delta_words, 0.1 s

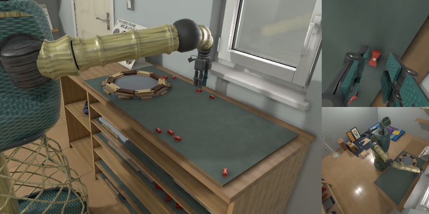R 248 560 1377, 0 100 0, 65 0 76, 30. Base. Camera 625, 2 46 89, 100 -5 0

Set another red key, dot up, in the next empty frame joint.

R down 4 B500500500
